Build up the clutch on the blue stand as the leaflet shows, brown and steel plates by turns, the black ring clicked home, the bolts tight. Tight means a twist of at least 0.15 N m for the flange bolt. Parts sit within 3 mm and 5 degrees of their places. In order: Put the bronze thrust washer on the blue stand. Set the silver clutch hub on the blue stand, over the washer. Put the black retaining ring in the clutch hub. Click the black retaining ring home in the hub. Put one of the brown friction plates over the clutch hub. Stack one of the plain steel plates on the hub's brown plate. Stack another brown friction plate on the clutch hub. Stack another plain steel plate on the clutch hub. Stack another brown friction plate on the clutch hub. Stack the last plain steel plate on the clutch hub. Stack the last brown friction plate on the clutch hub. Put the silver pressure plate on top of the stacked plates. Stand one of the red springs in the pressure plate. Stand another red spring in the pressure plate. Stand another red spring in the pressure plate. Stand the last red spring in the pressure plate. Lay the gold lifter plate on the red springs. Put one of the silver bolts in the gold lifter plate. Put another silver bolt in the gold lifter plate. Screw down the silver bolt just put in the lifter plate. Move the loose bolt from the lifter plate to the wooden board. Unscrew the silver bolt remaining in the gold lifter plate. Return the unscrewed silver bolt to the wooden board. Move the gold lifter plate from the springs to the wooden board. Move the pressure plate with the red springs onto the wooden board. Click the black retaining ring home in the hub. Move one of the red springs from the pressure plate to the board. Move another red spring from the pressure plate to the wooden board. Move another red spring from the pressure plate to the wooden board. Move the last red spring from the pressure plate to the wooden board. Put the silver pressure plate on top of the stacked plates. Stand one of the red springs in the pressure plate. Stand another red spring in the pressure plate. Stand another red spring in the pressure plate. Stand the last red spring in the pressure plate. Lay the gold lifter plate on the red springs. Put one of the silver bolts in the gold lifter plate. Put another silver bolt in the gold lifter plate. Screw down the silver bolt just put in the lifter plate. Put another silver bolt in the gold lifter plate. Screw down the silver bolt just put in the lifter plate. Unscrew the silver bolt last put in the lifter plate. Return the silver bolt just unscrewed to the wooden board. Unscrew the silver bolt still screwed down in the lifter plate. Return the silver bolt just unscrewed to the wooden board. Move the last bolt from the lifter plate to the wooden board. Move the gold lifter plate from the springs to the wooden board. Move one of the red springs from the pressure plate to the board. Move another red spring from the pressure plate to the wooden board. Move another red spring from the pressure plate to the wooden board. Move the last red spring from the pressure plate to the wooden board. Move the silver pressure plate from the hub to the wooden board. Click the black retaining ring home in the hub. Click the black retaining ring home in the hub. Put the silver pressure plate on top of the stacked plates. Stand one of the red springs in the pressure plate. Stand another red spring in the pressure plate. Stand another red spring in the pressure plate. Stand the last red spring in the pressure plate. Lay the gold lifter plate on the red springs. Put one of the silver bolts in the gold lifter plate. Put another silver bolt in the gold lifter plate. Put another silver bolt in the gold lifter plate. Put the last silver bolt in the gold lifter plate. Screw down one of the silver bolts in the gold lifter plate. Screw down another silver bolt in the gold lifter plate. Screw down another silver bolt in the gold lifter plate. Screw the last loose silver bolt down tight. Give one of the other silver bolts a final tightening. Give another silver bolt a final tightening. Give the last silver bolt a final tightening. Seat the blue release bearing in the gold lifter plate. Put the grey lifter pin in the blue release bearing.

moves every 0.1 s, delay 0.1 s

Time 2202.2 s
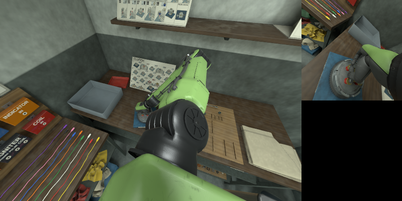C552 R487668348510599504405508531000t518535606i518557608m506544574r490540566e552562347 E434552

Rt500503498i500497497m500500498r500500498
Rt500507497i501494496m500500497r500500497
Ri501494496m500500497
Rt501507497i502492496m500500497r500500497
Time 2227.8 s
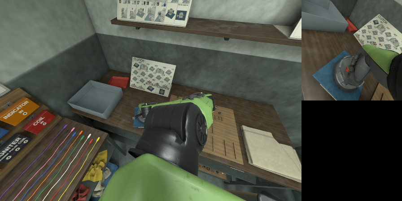C552 R488669348499600502475498597000t518536606i519556609m507545562r490543556e567599320 E434552

Rt500497500i500502500
Rt500496501i500504500
Rt500497500
Rt500499500i499504500m500499503r500499502
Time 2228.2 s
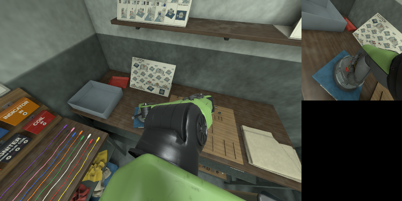C552 R488669348499600502476498597004t518533606i519559609m507545562r490543556e566600320 E434552

Rm500499506r500498506
Ri499501499r500497507
Rm500500506r500498506
Rm500500506r500499504
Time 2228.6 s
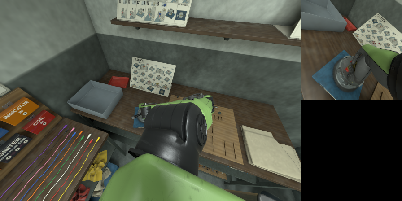C552 R488669348499600502476498597005t518532606i518561608m507544568r490540562e566600320 E434552

Rt499500500r500500503
hold
Rm499500502
hold
R500500499500500500500
hold
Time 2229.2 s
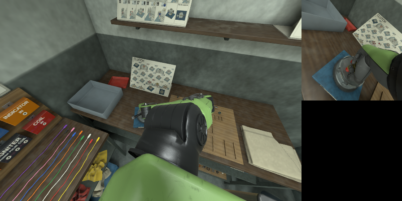C552 R488669348499600502476498597005t517532606i518562608m506544574r490540566e566600320 E434552

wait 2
R500500500500493500500
R500500500501486500500
R500500500500483500500
R499500500500483501500
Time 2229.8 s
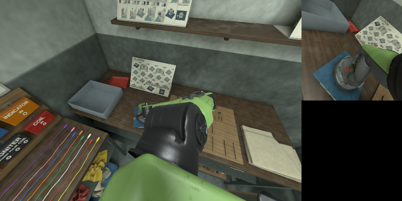C552 R488669348499600503466497594005t517532606i518562608m506544574r490540566e568596322 E434552

R499500500499483500500
R499500499499483500500
R499501499499483499500
R499501500499483499500
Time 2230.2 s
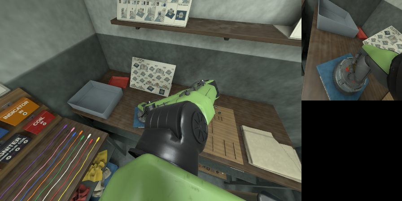C552 R488669348498600502443498582005t517532606i518562608m506544574r490540566e568585330 E434552

R500500500499483498500
R500500500499483497500
R499500500499483497500
R499499500499483497500
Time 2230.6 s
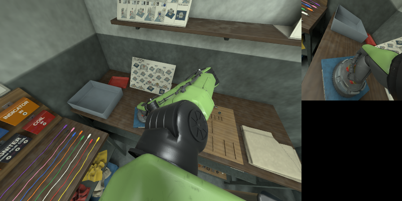C552 R487669348501600500424501565005t517532606i518562608m506544574r490540566e564574338 E434552

R499499499500483496500
R499500499501483496500
R499500500501484496500
R499500500500485497500
